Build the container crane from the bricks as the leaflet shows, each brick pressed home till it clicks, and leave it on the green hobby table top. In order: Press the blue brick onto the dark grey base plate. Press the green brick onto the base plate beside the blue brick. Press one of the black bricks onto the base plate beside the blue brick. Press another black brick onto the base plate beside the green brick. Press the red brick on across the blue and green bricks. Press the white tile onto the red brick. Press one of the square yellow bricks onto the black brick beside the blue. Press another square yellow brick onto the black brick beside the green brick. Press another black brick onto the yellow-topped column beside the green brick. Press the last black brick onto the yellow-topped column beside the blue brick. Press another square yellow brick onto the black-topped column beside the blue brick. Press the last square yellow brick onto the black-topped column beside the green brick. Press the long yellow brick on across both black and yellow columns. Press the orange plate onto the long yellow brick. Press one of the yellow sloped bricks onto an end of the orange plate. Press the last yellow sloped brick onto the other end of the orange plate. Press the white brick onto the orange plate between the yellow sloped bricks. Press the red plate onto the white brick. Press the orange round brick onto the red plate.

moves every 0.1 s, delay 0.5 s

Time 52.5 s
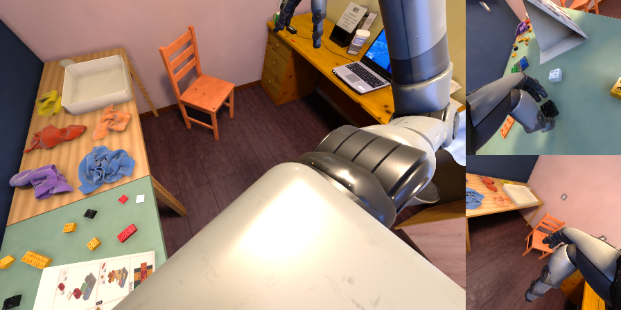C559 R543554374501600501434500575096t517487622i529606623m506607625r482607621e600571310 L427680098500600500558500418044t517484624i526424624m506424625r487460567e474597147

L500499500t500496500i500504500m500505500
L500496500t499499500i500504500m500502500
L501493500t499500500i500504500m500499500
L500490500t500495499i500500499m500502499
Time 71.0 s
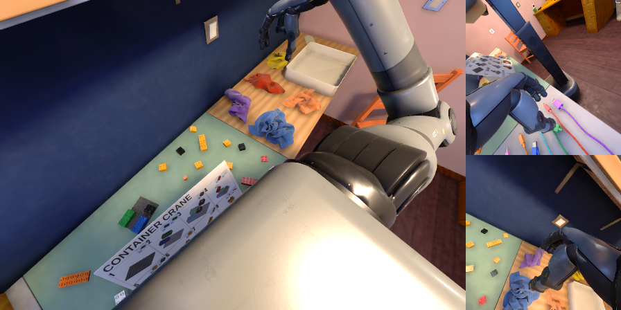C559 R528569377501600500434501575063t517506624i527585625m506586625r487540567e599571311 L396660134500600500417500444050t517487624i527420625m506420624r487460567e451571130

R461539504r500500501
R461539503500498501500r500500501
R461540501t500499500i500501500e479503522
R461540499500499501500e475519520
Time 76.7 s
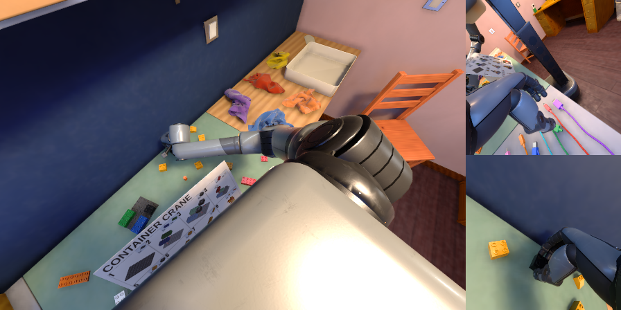C559 R423671358500600503421498561027t517523624i525567625m506567625r487541558e530604326 L396660134500600500417500444050t517487624i527420625m506420624r487460567e451571130

R486492434498491499500e467475503
R495497448499493500500e475478503
R501500465499495500500e483483502
R502501481499497500500e491489502
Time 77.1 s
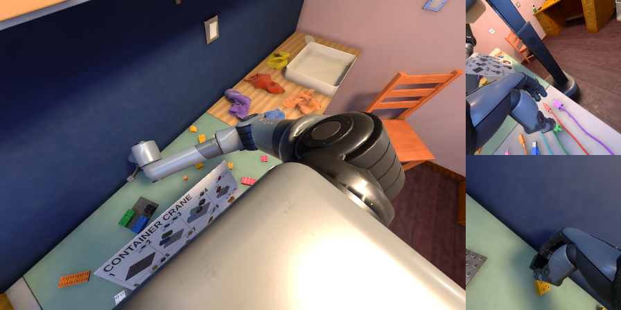C559 R402662325500600503413498548027t517523624i525567625m506567625r487542557e512596329 L396660134500600500417500444050t517487624i527420625m506420624r487460567e451571131

R501500492499498500500
R501500498
hold
hold
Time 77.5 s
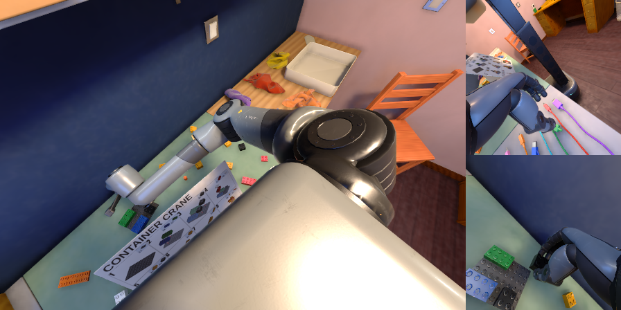C559 R398660302500600502408499539027t517523624i525567625m506567625r487542557e500586330 L396660134500600500417500444050t517487624i527420625m506420624r487460567e451571131

R501510499499500500500
R501520497498500500500
R501524499499500500500
R499522502501500500500
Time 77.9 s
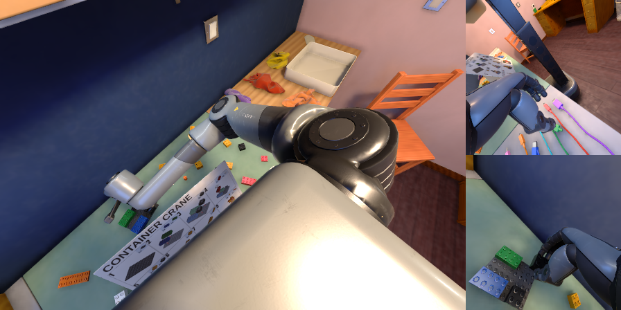C559 R399660300500600501407499537027t517523624i525567625m506567625r487542557e499585330 L396660134500600500417500444050t517487624i527420625m506420624r487460567e451571130

R499518502
R500512501e497503495
R501508500
R500505500
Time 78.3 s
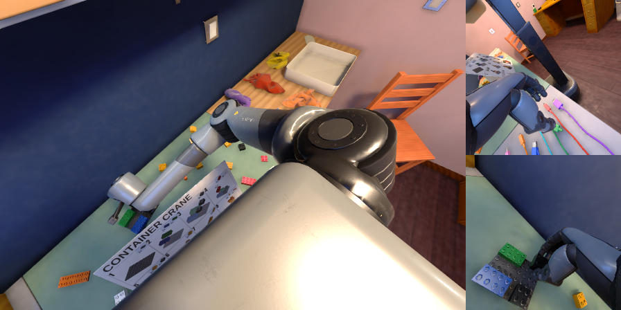C559 R399667300500600500407500537027t517523624i525567625m506567625r487542557e499589327 L396660134500600500417500444050t517487624i527420625m506420624r487460567e451571130

hold
hold
hold
hold
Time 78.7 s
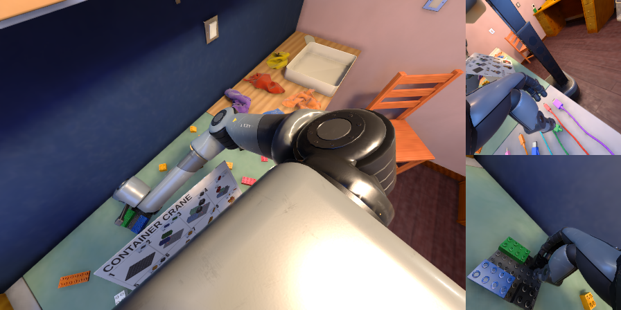C559 R398673300500600501407500537027t517523624i525567625m506567625r487542557e499591325 L396660134500600500417500444050t517487624i527420625m506420624r487460567e451571130

hold
R499504503501501501500t502518496i499491498m500492497
R499509505502501501500t503527492i499487496m500487495
R499509503502500501500t503528491i499486496
R499506501t503529490i499484495m500485494r500501500
R500503500
hold
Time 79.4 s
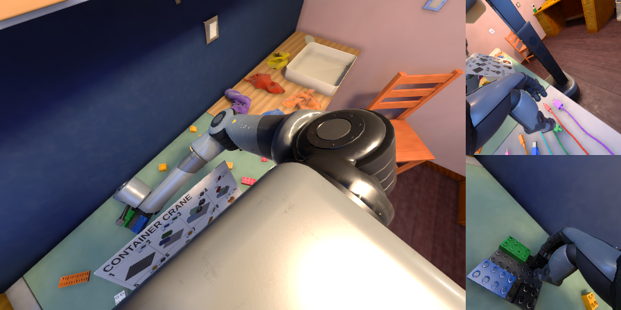C559 R398674300500600501407499537027t517523624i525567625m506567625r487542557e499592324 L396660134500600500417500444050t517487624i527420625m506420624r487460567e451571130

hold
R501499500
R501496499
hold
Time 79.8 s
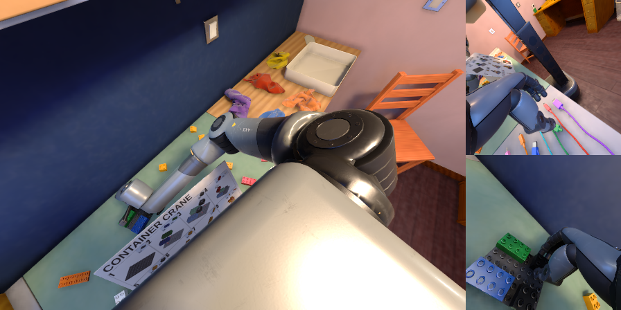C559 R398677301498600503407497537025t517524623i525567625m506566624r486543557e498593323 L396660134500600500417500444050t517487624i527420625m506420624r487460567e451571131

R500500500
R500503500
R501504500
R501503500
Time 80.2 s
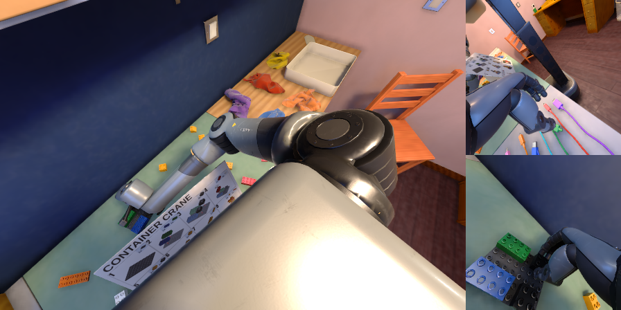C559 R398676301499600503407498537025t517525623i525567625m506566624r486543557e499593323 L396660134500600500417500444050t517487624i527420625m506420624r487460567e451571130

hold
hold
R500505500
R500509500
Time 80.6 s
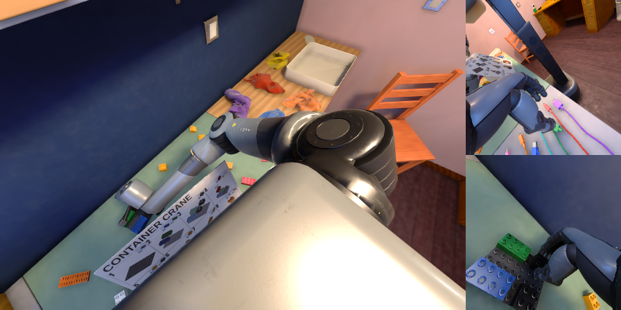C559 R398677301499600503407497537025t517525623i525567625m506566624r486543557e499593323 L396660134500600500417500444050t517487624i527420625m506420624r487460567e451571130

R501511500
R501512500500499500500
R501512500
hold
R501508501
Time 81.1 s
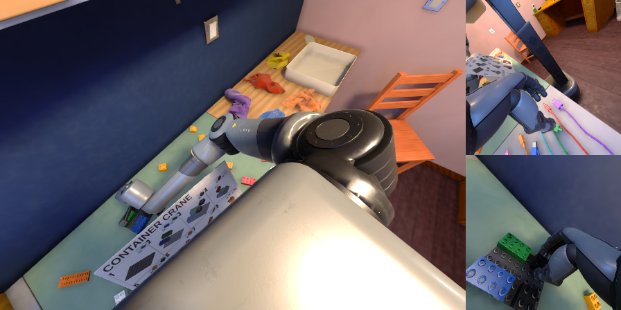C559 R398678301498600503407497537025t517524623i525566625m506566624r486543557e498594322 L396660134500600500417500444050t517487624i527420625m506420624r487460567e451571131

R501504501
R501501500 L499500500
R501499500e499497502
R501498500e499496502 L500499501
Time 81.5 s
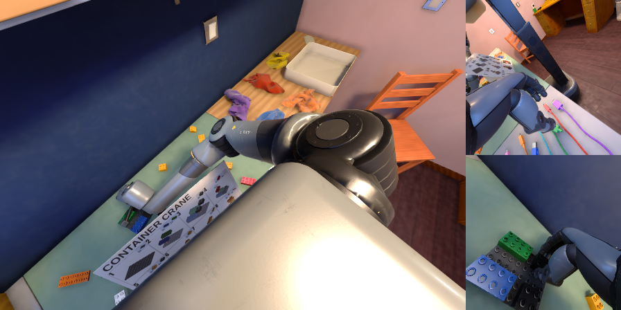C559 R397678301498600503407497537025t517524623i525566624m506566624r486543557e498595322 L396660134500600500417500444050t517487624i527420625m506420624r487460567e450571131

Re499498501
hold
hold
Rt502523494i499489497m500489496
